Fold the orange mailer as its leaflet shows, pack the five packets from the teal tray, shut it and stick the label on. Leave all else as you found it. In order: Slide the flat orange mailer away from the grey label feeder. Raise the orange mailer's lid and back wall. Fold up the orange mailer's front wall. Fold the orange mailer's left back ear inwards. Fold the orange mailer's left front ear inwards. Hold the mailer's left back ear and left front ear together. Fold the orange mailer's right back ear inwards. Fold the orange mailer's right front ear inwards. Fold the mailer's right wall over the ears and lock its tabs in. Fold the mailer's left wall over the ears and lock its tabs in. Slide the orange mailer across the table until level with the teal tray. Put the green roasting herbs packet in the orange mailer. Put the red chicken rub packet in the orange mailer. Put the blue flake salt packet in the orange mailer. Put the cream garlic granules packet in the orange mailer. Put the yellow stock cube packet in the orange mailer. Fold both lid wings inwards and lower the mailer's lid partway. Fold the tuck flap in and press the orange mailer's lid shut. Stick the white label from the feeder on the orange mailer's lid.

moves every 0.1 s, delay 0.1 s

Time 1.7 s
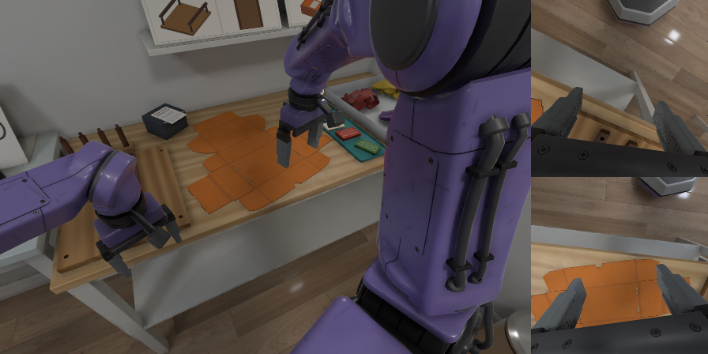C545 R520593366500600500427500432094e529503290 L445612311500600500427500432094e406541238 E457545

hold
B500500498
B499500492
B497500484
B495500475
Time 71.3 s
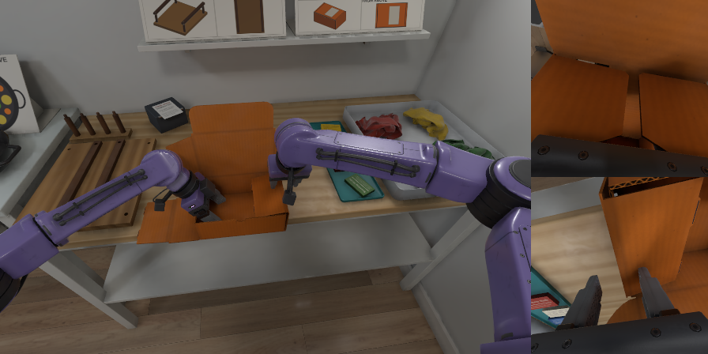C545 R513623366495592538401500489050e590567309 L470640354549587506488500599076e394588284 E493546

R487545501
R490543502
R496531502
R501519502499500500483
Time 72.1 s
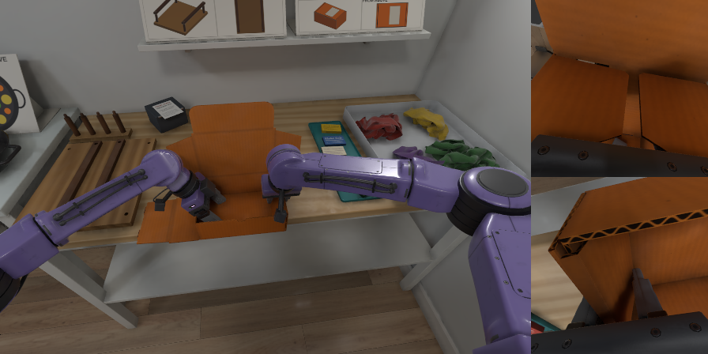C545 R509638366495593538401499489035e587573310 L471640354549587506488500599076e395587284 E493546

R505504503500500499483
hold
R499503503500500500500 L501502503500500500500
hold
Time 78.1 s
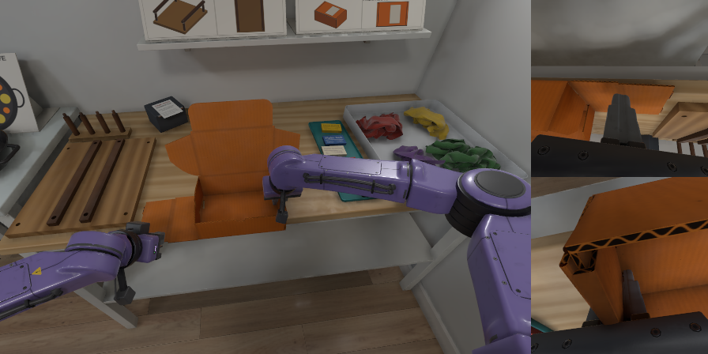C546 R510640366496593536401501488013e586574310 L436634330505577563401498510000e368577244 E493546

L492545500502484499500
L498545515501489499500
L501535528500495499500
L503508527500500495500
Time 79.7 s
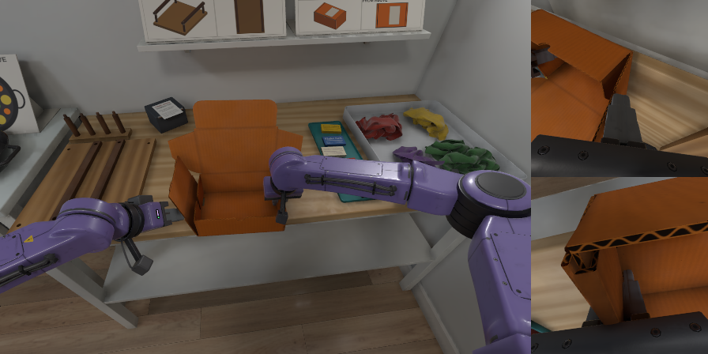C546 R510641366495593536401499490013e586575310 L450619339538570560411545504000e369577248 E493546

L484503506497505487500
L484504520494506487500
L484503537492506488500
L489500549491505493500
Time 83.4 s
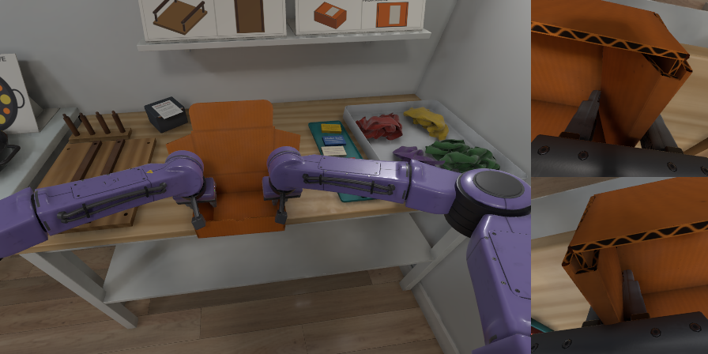C546 R510641366497593536401500489013e586574310 L457638361497592538400500491050e396571286 E493546

hold
L500502501500500500490
hold
L497502502
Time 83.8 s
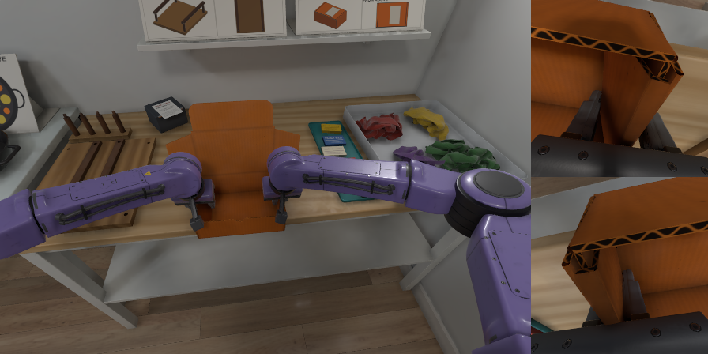C546 R510641366496593536401500489013e586574310 L456639361497592538400501491041e396571286 E493546

hold
L497502502500500501485
hold
R503510502
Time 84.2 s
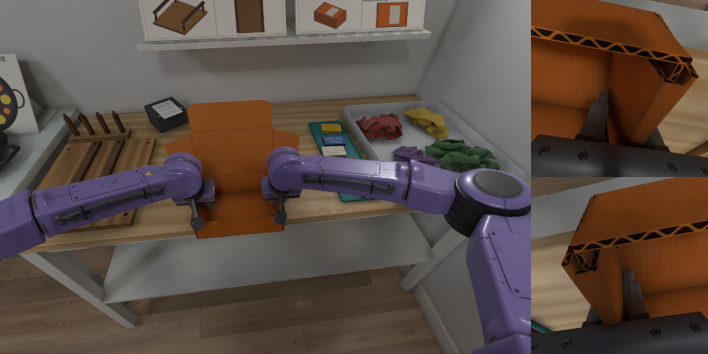C546 R509641365496593536401500489013e586574310 L456639361498592538400502491029e396571286 E493546

hold
L496503502499500501490
hold
L498503502
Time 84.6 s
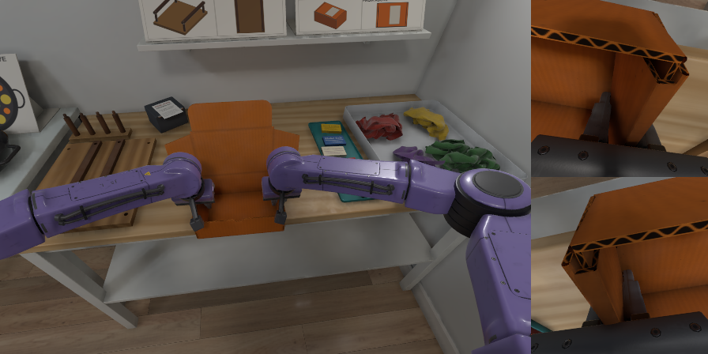C546 R510641365496593536401500489013e586574310 L456639361498592539400501491023e396571286 E493546

hold
L499503502500500502490
L499503502500500502490
L500503502500500502491
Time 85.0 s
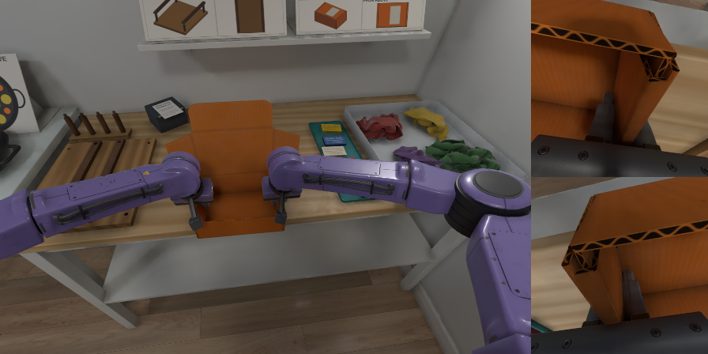C546 R510641366496593536401500489013e586574310 L456638361498592538400502491017e396571286 E493546

L500503502500500501491
L501503502500500501492
L501503502500500501492
L502503502500500501493
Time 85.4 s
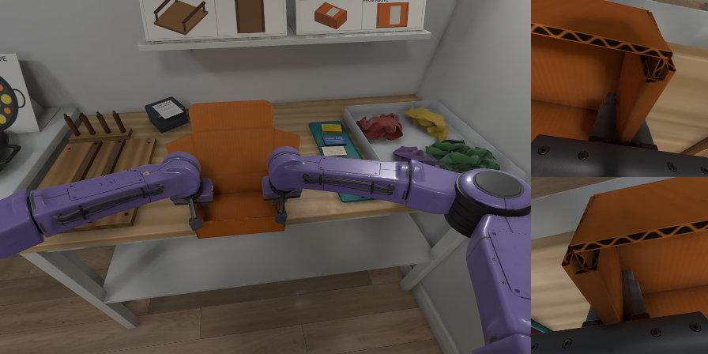C546 R510641366496593536401500489013e586574310 L455638361497592538400501490014e396571286 E493546

L503503502500500500493
L503503502500501500494
hold
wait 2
L503506502500500499507
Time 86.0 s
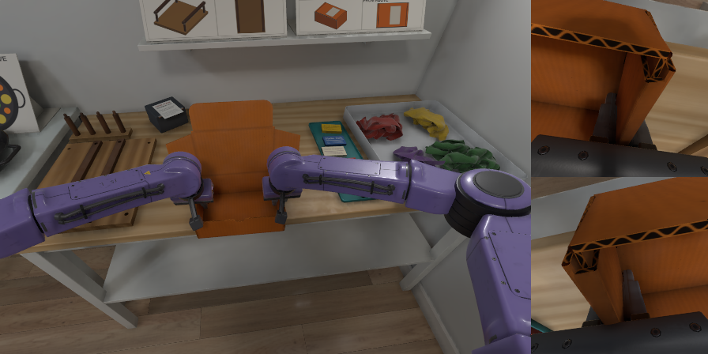C546 R510641366496593536401500489013e586574310 L455638361496592538400500490013e396571286 E493546

L503509502
L503512502
L503515501
L503517501
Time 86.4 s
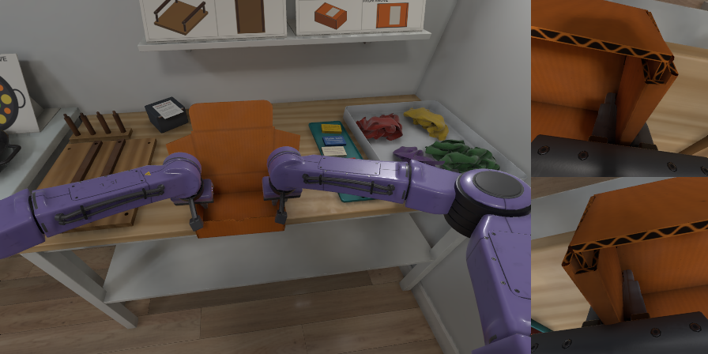C545 R510641366496593536401500489013e586575311 L455639361496592539401500490014e396571286 E493546

L503519501
L503520501
L503521502
L502521502
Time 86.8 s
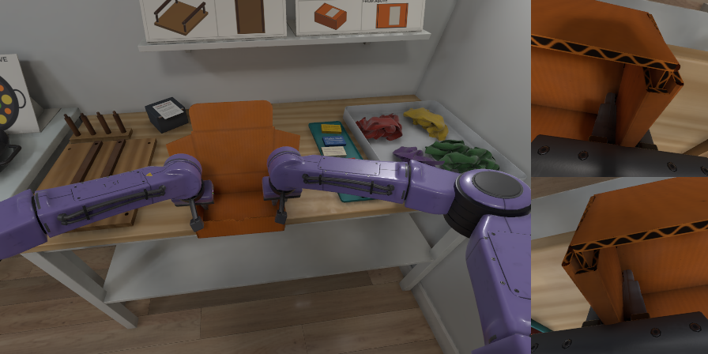C545 R510641366496593536401500489013e586575311 L455640362496592538401500490014e396572287 E493546

hold
L502520502501501500500
hold
hold
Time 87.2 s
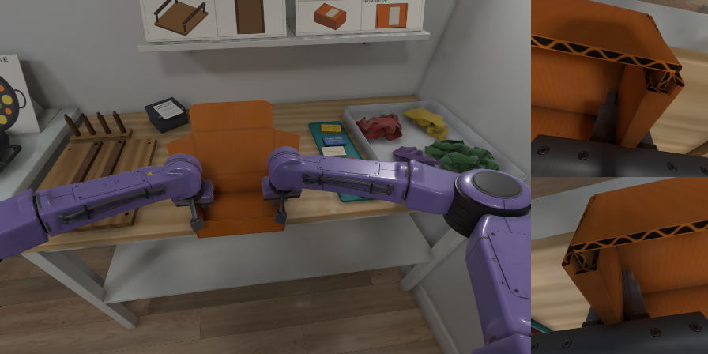C545 R510641366496593536401500489013e586575311 L455641362496593537401500490014e397572287 E493546

hold
R502507503 L502514503e498508499
R502503503 L502508503e499506499
R502500503 L502502503e496503498
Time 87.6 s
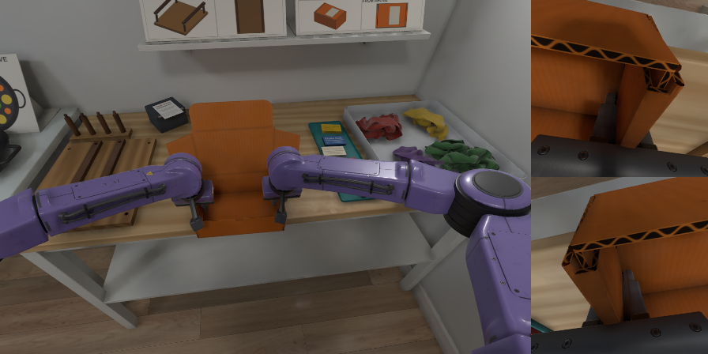C545 R510640366496593536401500489013e586574311 L455640361496593537400500490014e397571287 E493546

R502497503 L502497503
R502496502 L502496502
R500497501
L499498500
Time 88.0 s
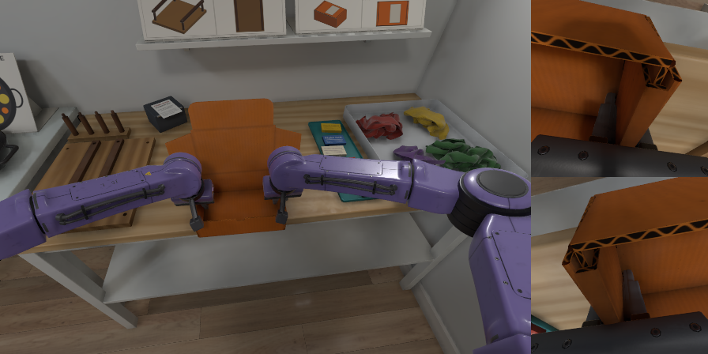C546 R510640365496593537401501489013e587574309 L455639360496593538400500490014e396572285 E493546

hold
R499500499
L500500500
R501501499 L501500500 B504500501
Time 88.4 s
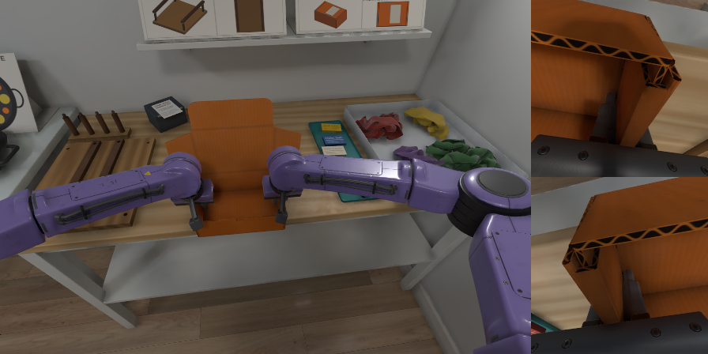C546 R510640365496593538401501489013e587573309 L455639360497593538400500490014e396571285 E493546

B514500501
B528500500
B541500500
B552500500
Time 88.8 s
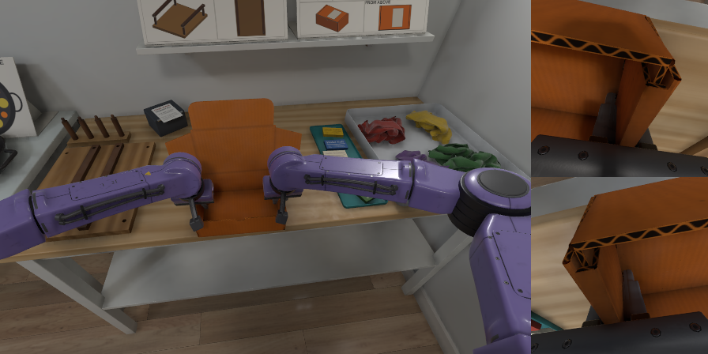C545 R510639366496592538401500489013e587574308 L455639361496592538400500490014e396571284 E493546

B559500500
B560500500
B557500500
B551500500
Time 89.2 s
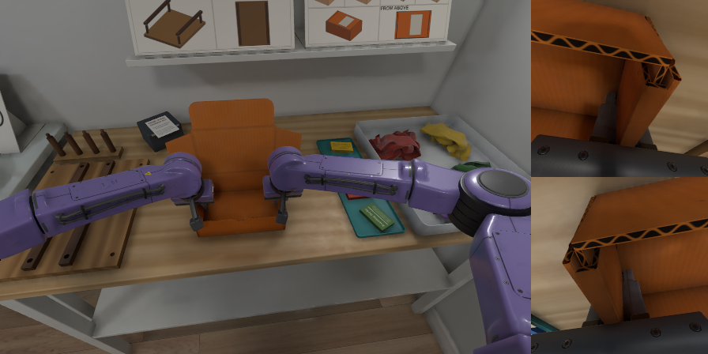C546 R510640365496593537401500489013e587573306 L456640360496593538400500490014e396571282 E493546

B541500500
B527500500
B512500500
hold
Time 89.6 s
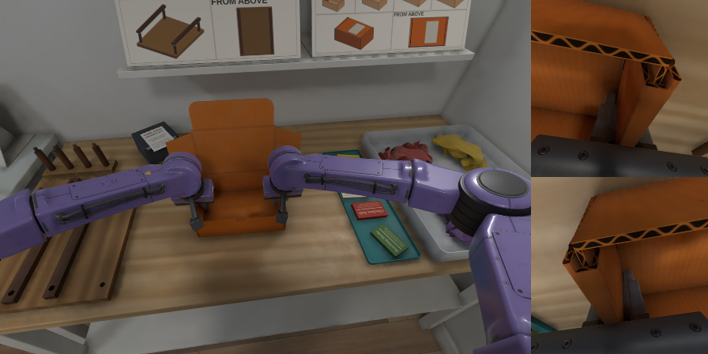C546 R510640365497593537401500489013e587573308 L456640360497593537400500491014e396571284 E493546

hold
hold
hold
hold
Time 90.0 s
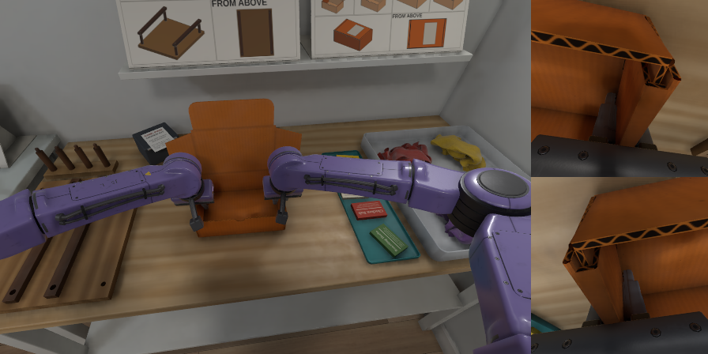C546 R510640365496593538401501489013e587574309 L456639361496592538400500491014e396571285 E493546

hold
hold
R500500499500500500500 L500500499500500500500
R500502500500500500521 L500502500500500500520
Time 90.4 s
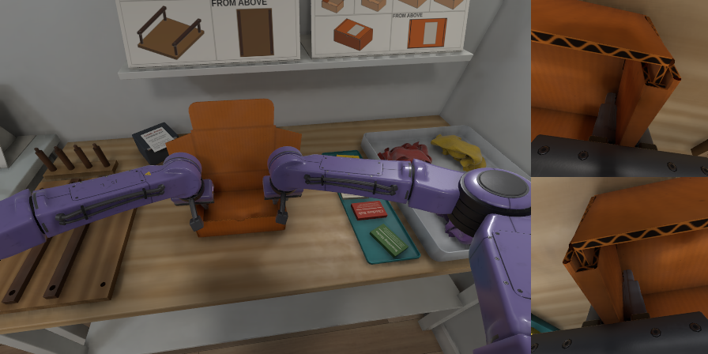C546 R510640365496593538401500489013e587574309 L456639361496592538400500491014e396571285 E493546

hold
hold
hold
R500497499 L500498499
R501480492 L501481492
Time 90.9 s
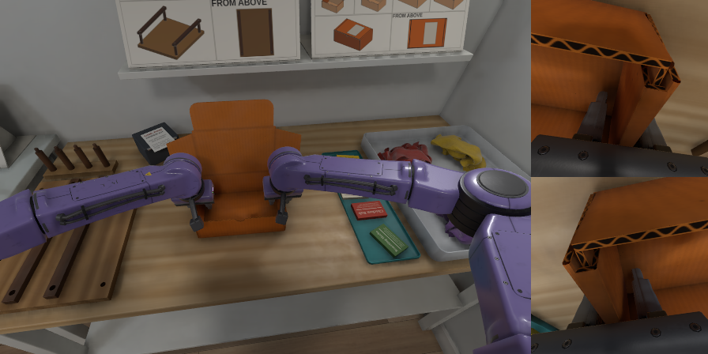C546 R510640365496593537401500489034e587574309 L455640361496593538400500490034e396571285 E493546

R503459484e511479495 L501461484
R508444478499498500500e518474491 L498446477500502500500
R517441476497497499500e524474487 L491443474498504501500
R532449481494493498500e529479483 L476451476495508502500
